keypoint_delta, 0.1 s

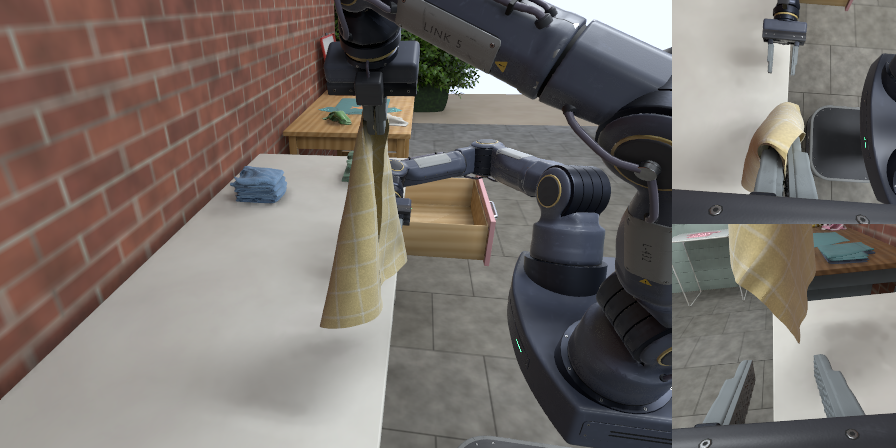R 89 474 837, -19 31 -93, -98 0 20, 50. L 53 158 617, 10 85 52, 98 0 -20, 2. Base. Camera 1457, -1 46 89, 100 3 0

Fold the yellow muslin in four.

R500500500 L500500500505500499496500501 B500500500
